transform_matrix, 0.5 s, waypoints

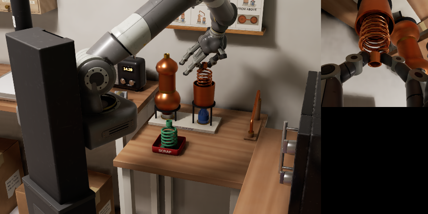R 729 170 293, 15 45 -88, -93 36 3, 17, tips 0 -21 175, 30 99 175, 0 20 178, -30 95 177. Base. Camera -614 -1060 939, 60 68 -42, 74 -67 -2
matrix: -0.333 -0.931 0.151 0.729 -0.814 0.364 0.453 0.170 -0.477 0.028 -0.879 0.293; gripper: 0.017; thumb: 0.000 -0.021 0.175; index: 0.030 0.099 0.175; middle: 0.000 0.020 0.178; ring: -0.030 0.095 0.177
base: 0.000 0.000 0.000

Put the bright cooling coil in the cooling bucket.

matrix: -0.333 -0.930 0.153 0.729 -0.813 0.366 0.453 0.170 -0.477 0.027 -0.878 0.247; gripper: 0.003; thumb: 0.000 -0.007 0.170; middle: 0.000 -0.003 0.168; ring: -0.030 0.094 0.177
